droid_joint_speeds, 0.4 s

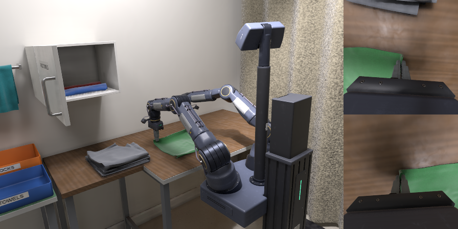R joints -7 62 9 44 -28 80 -71, 652 -129 43, 0 0 -100, -100 2 0, 3. L joints -20 65 -27 42 5 78 -85, 653 122 44, 0 -1 -100, 100 -1 0, 3. Torso joints 390. Base. Camera -684 951 665, 78 -56 -28, -59 -80 -6

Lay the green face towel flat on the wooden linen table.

[-0.02, -0.35, -0.04, 0.66, -0.12, -0.59, 0.20, 1.00, -0.31, -0.29, -0.30, 0.72, 0.16, -0.68, -0.09, 1.00, 0.002, 0.000, 0.000, 0.000]
